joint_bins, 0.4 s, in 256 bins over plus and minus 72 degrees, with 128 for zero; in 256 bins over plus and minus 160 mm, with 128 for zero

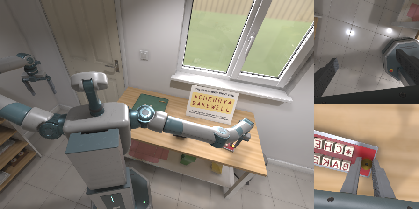R joints 108 116 -119 52 -88 75 149, 42 -940 38, 0 0 -100, -52 -85 0, 23. L joints -18 123 24 112 120 -81 32, 475 439 377, 0 0 -100, 0 -100 0, 128. Torso joints 714. Base. Camera -543 -174 1112, 72 -16 -67, -18 -98 4

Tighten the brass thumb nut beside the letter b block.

129 128 129 128 127 129 132 68 128 128 128 128 128 128 128 255 128 128 128 128
